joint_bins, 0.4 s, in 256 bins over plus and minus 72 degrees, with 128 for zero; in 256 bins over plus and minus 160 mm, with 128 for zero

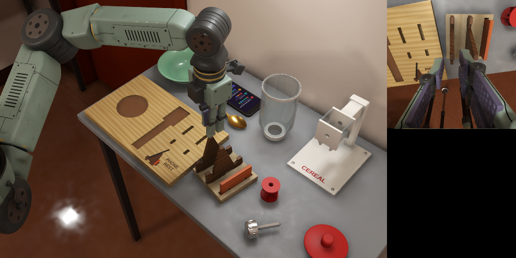R joints -26 114 77 98 64 99 -58, 644 -227 171, 0 0 -100, -33 -95 0, 22. Torso joints 573. Base. Camera 132 -588 853, 52 42 -74, 58 -81 -5

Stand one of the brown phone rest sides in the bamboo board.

128 127 130 130 130 126 127 46 128 128 128 128
